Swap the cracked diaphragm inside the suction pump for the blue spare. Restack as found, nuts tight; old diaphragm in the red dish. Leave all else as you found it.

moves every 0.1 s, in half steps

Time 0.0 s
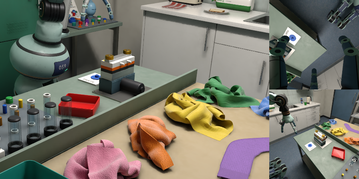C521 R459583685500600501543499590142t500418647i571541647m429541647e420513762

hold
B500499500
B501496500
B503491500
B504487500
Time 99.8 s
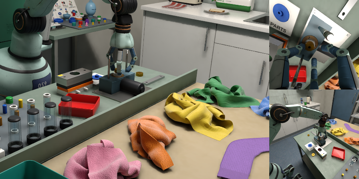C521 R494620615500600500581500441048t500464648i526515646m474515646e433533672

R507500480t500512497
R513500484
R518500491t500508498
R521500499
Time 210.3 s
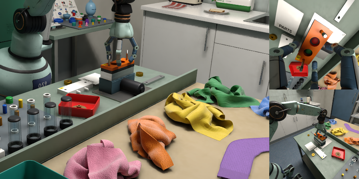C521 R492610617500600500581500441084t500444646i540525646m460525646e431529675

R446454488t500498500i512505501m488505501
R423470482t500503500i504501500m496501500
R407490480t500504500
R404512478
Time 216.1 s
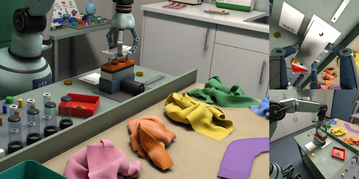C521 R494602617500600500581500442067t500453647i533519646m467519646e430528676

R500510500
R500510500
R500508500
R500504500
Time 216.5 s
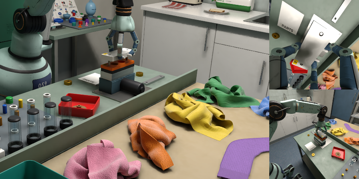C521 R494605617500600500581500442067t500453647i533519646m467519646e430528676

hold
R500500500
hold
R500502500
R500512500
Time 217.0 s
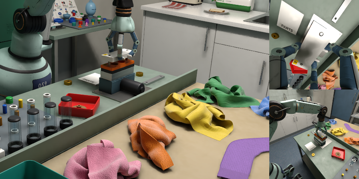C521 R494606617500600500581499442067t500453647i533519646m467519646e430528676

R500522500
R500526500503500501500
R500524500
R500514500500500500500
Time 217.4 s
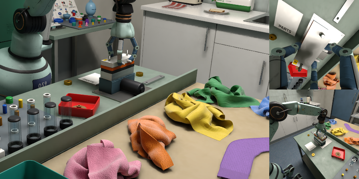C521 R494611617500600501581501442067t500453647i533519646m467519646e431530675

hold
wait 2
Rt500514498i494490498m506493499
Rt500505500i498497500m502497500
Rt500499500i501500500m499500500
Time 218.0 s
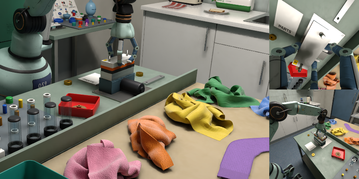C521 R494611617500600501581501442068t500453647i534520646m467520646e432530675

R502500499t500497500i503501500m497501500
R502488499t500495500i505502500m495502500
R500476500t500489500i515508500m485507500
R501474504i513507500m487507500
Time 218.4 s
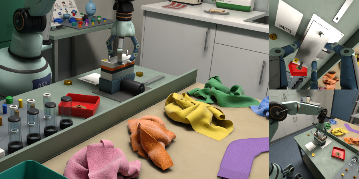C521 R494609617500600501581500442080t500447647i539523647m461522646e431529675

R504480505t500497499i509505500m491505500
R503488503t500503499
R503494501
Rt500502500
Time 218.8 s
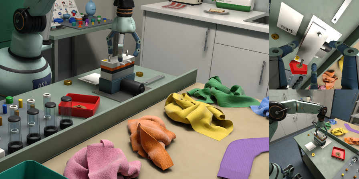C521 R494606618500600500581500442095t500444646i548528647m453527646e431529676

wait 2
Rt500496501i503502501m497502501
Rt500487502i511506502m489507502
Rt500482502i518510501m481511501
Rt500479499i519511499m480511499
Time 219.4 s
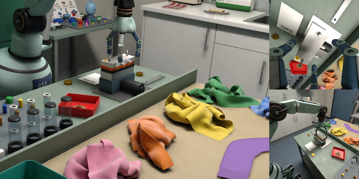C521 R494606618500600500581500442110t500437648i554531648m446531648e431529676

Rt500485498i513508498m486508498
Rt500491498
hold
hold
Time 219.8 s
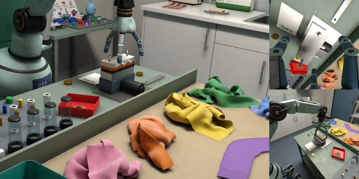C521 R494606618500600500581500442142t500419647i570541647m429541647e431529676

Ri501500500
R503500503t500506500i495497500m506497500
R519498516t500513500i490494500m511494500
R541498534t500513500i490494500
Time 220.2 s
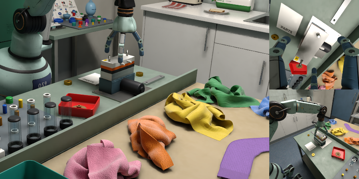C521 R496606619500600500581500442136t500424647i565538647m435538647e432529676

R560512550t500510500i491494500m510494500
R569528557t500506500i491494500m510494500
R569542559t500505500i490494500m510494500
R567550558499500498500t500505500i490495500m510494500
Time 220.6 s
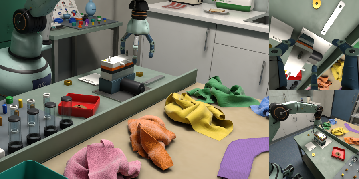C521 R510611631499600500581501442110t500435647i554531647m447531647e439533679

R564558555t500492500i490495500m510494500
R560560552i490495500m510494500
R559564548i490494500m510494499
R556566547i490494496m510494495
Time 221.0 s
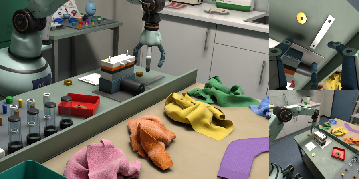C521 R524624643500600500581500442097t500428647i542525647m458524647e448541681

R541554536i490494492m510494491
R528542524i490494489m510494488
R514522510t500514500i498498500m502499500
R503508503t500520500i495497501m505497501
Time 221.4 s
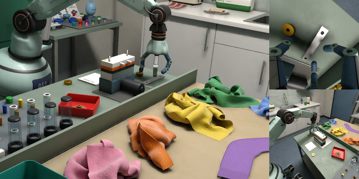C521 R530634649500600500581500442078t500429647i531518638m470517637e454547683

Rt500518500i497498495m502499497
Rt500516499i498499494m502499494
Rt500512500i500500495m500500495
Rt500512496i500500497m500500498
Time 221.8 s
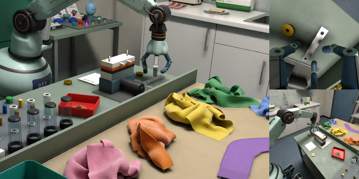C521 R530634649500600500581500442060t500452646i529516635m472516634e453547683

Rt500511492m500500499
Rt500511488
Rt500509494i497498498m503498498
Rt500506501i493496497m508496497
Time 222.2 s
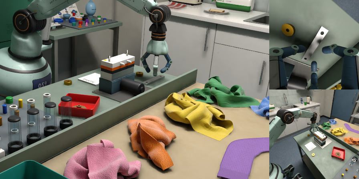C521 R530634649500600500581500442049t500466636i527516633m472516633e453547683

Rt500499502i501501500m500501500
Rt500500496m498502501
R501510497
R503528497i502501501
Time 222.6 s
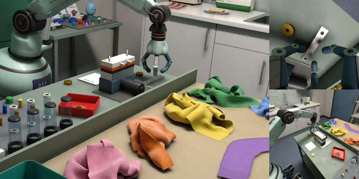C521 R530634649500600500581500442047t500467636i527516632m474516633e454547682

R504542499m499500500
R502544499
R500532500t500511499i489494499m510494499
R500514500
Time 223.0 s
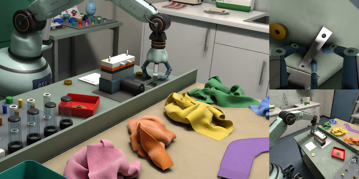C521 R531643649500600500581500442045t500469633i527515633m474515633e456551682

Rt500510499i489494499m510494499
Rt500501500i500499500m500499500
Rt500502498i500498498m501498498
R500502500t500504497i497497496m504497496
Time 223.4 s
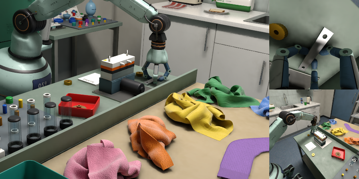C521 R531643649500600500581500442032t500475633i520512633m480512633e456551682

Rt500505497i495496496m505496496
Rt500506498
Ri496496498m503496498
R500486500i497496499m502496499
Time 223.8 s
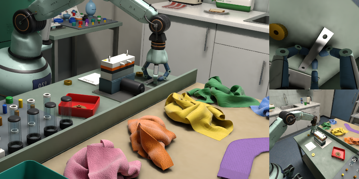C521 R531643649500600500581500442028t500476633i517512631m483512631e456551682

R499464498i498496499
R495436498
R492410495
R485396489
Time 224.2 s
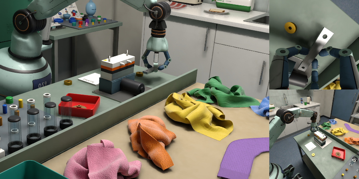C521 R530627648501600500581499442028t500476633i517512631m483512631e453546682

R476394481
R465398475
R456408468501502502500
R445420457
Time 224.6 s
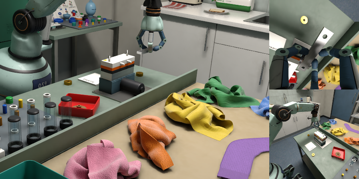C521 R521606641500600500581500441028t500476633i517512631m483512631e445538682

R436432449
R427448442
R418466437
R418488435
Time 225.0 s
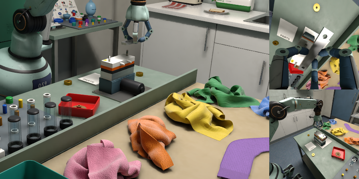C521 R505596628500600500581500441028t500476633i517512631m483512631e436530680

R418510435
R433526446
R458538467t500506497i499495499m501495499
R482532486
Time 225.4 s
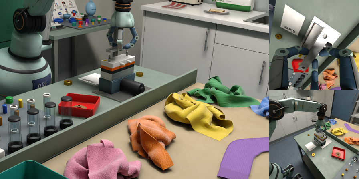C521 R492602618500600501581500441028t500476633i517512632m483512632e429527677

R494516496
hold
hold
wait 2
R500502500500498500500
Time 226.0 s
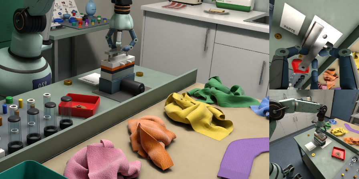C521 R492603618500600500581500441028t500476633i517512632m483512632e429527677

R500504500
R500508500
R501510502
R501510502
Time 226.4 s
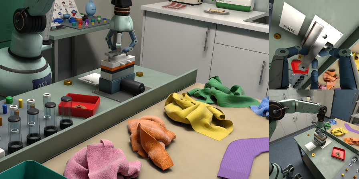C521 R492605618500600500581500442028t500476633i517512632m483512632e429527677

R500508500
R500508500
R500508500
R500508500
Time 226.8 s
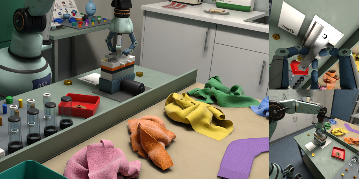C521 R492607618500600500581500442028t500476633i517512632m483512632e430528677

R500510500t500506496i500495499m500495499
R500510500
R500510500
R500508500
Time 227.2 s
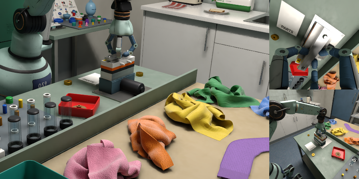C521 R492609618500600500581500442028t500476632i517512632m483512632e430528676

R500508500
R500508500
R500506500
R500504500
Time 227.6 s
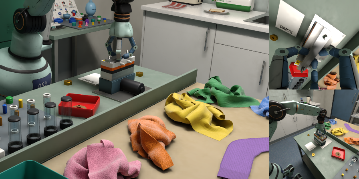C521 R492611618500600500581500442028t500476632i517512632m482511632e430528676

hold
hold
Rt500503498i500497499m500498499
Rt500500501i500500501m500500501
Rt500498500i502501500m498501500
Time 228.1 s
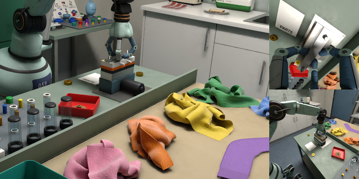C521 R492611618500600500581500442029t500475632i517512632m482512632e430528676

R500500500t500496500i504502500m496502500
R500490500t500491501i510505501m490505501
R500476500t500491502i510505501m490505501
R500472500t500496501i507503501m493503501
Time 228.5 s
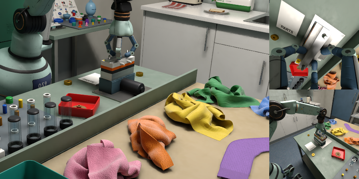C521 R492609618500600500581500442045t500467634i525516633m475516633e430528676

R501476502
R501486502t500502499
hold
R500498500
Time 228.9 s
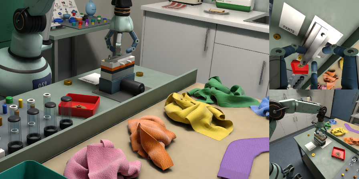C521 R492605618500600500581500442049t500468633i528516633m472516633e429527677

hold
hold
Rt500494505i506503505m495503505
Rt500480512i519510513m481510513
Rt500465514i529516514m471516514
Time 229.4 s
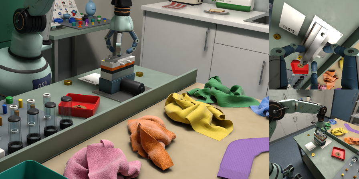C521 R492605618500600500581500442062t500461639i534520639m467520639e429527677

Rt500458508i533519509m466519509
Rt500470502i526515502m474515502
Rt500483499i516510499m484510499
Rt500494499
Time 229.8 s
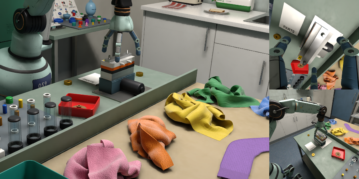C521 R492605618500600500581500442142t500420647i568539647m432539647e429527677

hold
R501500504500496500500t500506500i495497500m505497500
R510498522498472501500t500515500i490494500m510494500
R521494545498442501500t500512500
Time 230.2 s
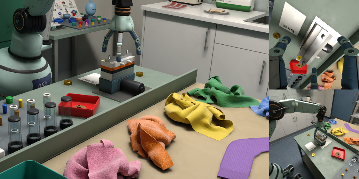C521 R493605620500600500586500450135t500425647i565538647m434538647e430527678

R531490565500418500500t500509499i492495499m508495499
R537488576501400502500t500505499i491495499m509495499
R537490582501394502500t500504500i491494500m509494500
R538496584500394500500t500505500i490494500m510494500
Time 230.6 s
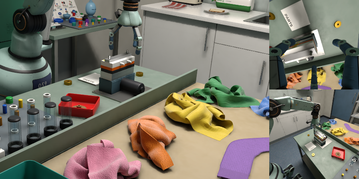C521 R501603637500600500598500519111t500435646i554532646m445532646e430524685

R539504581500394500500t500506500i489494500m511494500
R539514581501392502500t500508500i490494500m510494500
R538532578501390502500t500508500i490494500m510494500
R532548567500394500500t500508500i490494500m510494500
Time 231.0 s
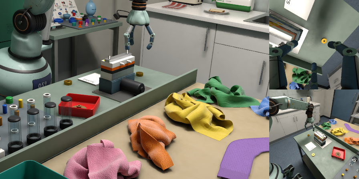C521 R509606654500600499553501585088t500443647i543525647m457525647e432523691

R525564555500394500500t500508500i490494500m510494500
R520576542501392502500t500508500i490494500m510494500
R515584529501392502500t500510500i490494500m510494500
R509584518500398500500t500512500i490494500m510494500
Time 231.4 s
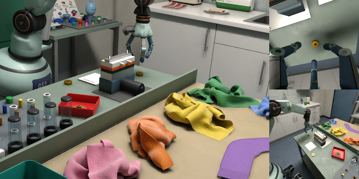C521 R514622664499600499475500597064t500453647i531518647m468518647e438527692

R503572507500416500500t500512500i495497500m505497500
R501550502500438500500t500512500i496498500m504498500
R500528500500466500500t500506500
R500508500499490498500t500503499i493496498m507496498
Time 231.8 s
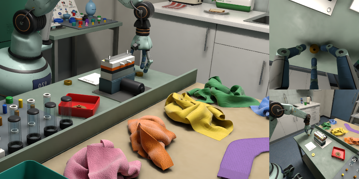C521 R514634665499600499433500574045t500467647i525515647m475515647e442530691

Rt500504500i499499500m501499500
Rt500503499i497498499m503498499
Rt500506499i495497498m505497498
Rt500501500i500501500m501500500
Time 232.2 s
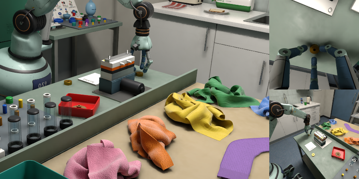C521 R514634665500600499433501574038t500470646i522513646m478513646e441530691

Rt500503499i497498499m503498499
Rt500500501i505503502m496503502
R500502500
R501514502i504502501
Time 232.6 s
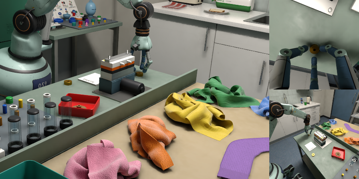C521 R514634665500600499433501574037t500472646i523513646m478513646e441530691

R501526504503500501500t500504500i496498500m504498500
R501526504t500505500i496497500m504497500
R500516500t500505500m504497500
Rt500504500i497498500m503498500
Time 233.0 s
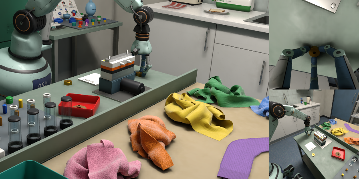C521 R514639666500600500433499574031t500477646i520512647m480511647e443532691

R500502500t500502499i495497498m505497498
Rt500507497i489494495m511494495
Rt500509496i486492493m514492493
Rt500509496
Ri488494494m512493494
R500494500
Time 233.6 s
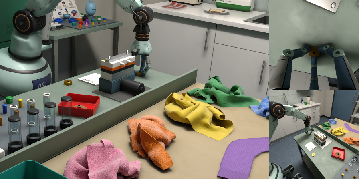C521 R514639666500600500433500574026t500478646i519510646m482510646e443532691

R499472498
R495446493499500498500
R490420480
R483406466500502500500t500510495i486492493m514492492
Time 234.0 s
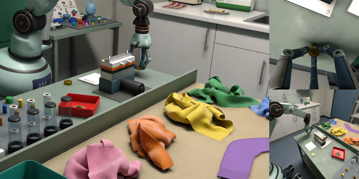C521 R513631665500600500433500574026t500479646i518510646m482510646e439528691

R479406450t500512495i484491492m516491491
R476412441501502502500t500513494i482490490m518490490
R470420432
R468428427498502501500
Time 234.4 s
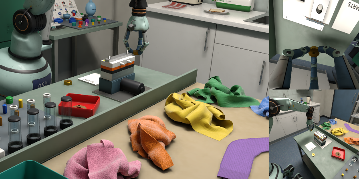C521 R508609651500600500434500575026t500479645i518510646m482509646e433524689

R465440419498502501500
R464458417
R469480428500502500500
R478498448
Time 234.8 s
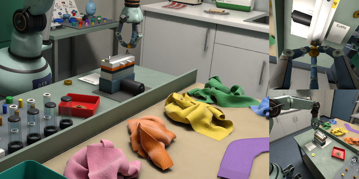C521 R501599634501600500435500576025t500479645i518510646m482509646e430524684

R488504475
hold
R499500498
hold
hold
